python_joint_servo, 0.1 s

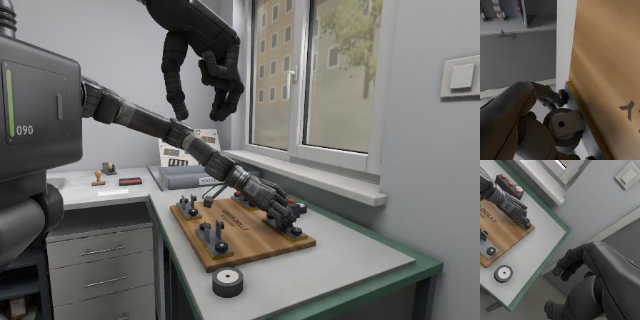R joints -23 132 43 121 112 -43 24, 416 -158 347, 0 0 -100, 82 58 0, 37, tips 15 21 124, 24 72 125, 6 73 125, -10 40 66, -22 39 59. L joints 65 46 -88 101 8 -39 9, 590 179 73, 71 34 -61, -43 90 0, 72, tips 15 -3 124, 24 -90 125, 7 -90 126, -10 -40 66, -21 -39 60. Torso joints 275. Base. Camera 467 -503 335, 1 99 -15, 100 0 2
right.servo_j([-0.406, 2.312, 0.742, 2.110, 1.949, -0.752, 0.422])
right.gripper.move(0.037)
right.move_thumb(0.015, 0.021, 0.124)
right.move_index(0.024, 0.072, 0.125)
right.move_middle(0.006, 0.073, 0.125)
right.move_ring(-0.010, 0.040, 0.066)
right.move_little(-0.022, 0.039, 0.059)
left.servo_j([1.143, 0.810, -1.529, 1.766, 0.140, -0.685, 0.157])
left.gripper.move(0.072)
left.move_thumb(0.015, -0.003, 0.124)
left.move_index(0.024, -0.090, 0.125)
left.move_middle(0.007, -0.090, 0.126)
left.move_ring(-0.010, -0.040, 0.066)
left.move_little(-0.021, -0.039, 0.060)
torso.move(0.275)
base.move(0.000, 0.000, 0.000)

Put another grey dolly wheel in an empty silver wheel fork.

right.move_thumb(0.014, 0.021, 0.124)
right.move_index(0.024, 0.072, 0.126)
right.move_middle(0.006, 0.072, 0.125)
right.move_little(-0.021, 0.039, 0.059)
left.servo_j([1.157, 0.823, -1.527, 1.808, 0.159, -0.716, 0.149])
left.gripper.move(0.073)
left.move_index(0.024, -0.091, 0.125)
left.move_middle(0.007, -0.091, 0.126)
left.move_ring(-0.010, -0.040, 0.065)
